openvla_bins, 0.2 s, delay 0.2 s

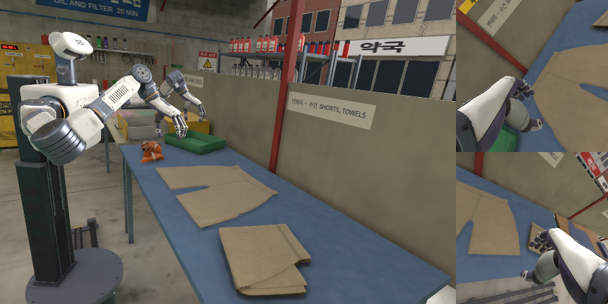R -212 -61 950, -8 95 30, 100 6 6, 58, tips 15 12 125, 21 83 125, 4 87 125, -12 84 122, -28 86 110. L -184 -176 1382, -9 95 30, -100 -7 -7, 58, tips 15 -12 125, 21 -83 125, 4 -86 125, -12 -84 122, -28 -86 110. Base. Camera 580, 8 -95 -30

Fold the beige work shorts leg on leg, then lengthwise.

121 132 153 129 121 127 143 127 115 129 128 134 129 128 130 129 128 128 128 128 128 128 142 134 138 127 121 126 142 127 140 129 128 122 129 128 125 129 128 128 128 128 128 128 128 128 128
